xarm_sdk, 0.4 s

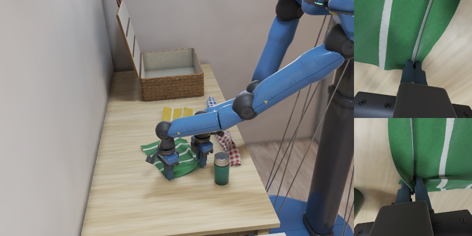R 499 24 16, 3 -5 -100, 47 -88 5, 12. L 645 84 14, 0 0 -100, -46 89 0, 3. Base. Camera 656 1140 926, -5 -86 -52, -99 9 -6
right.set_servo_cartesian([499.1, 24.0, 15.9, 176.9, -0.2, 27.9])
right.set_gripper_position(112)
left.set_servo_cartesian([645.1, 84.3, 14.5, 179.9, 0.3, -152.5])
left.set_gripper_position(28)
base.move(0.0, 0.0, 0.0)

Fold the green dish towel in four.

right.set_servo_cartesian([504.3, 16.7, 27.3, 176.7, 0.3, 28.9])
right.set_gripper_position(62)
left.set_servo_cartesian([642.8, 88.5, 27.3, 181.7, -0.2, -150.6])
left.set_gripper_position(50)
base.move(0.0, -0.1, 0.0)
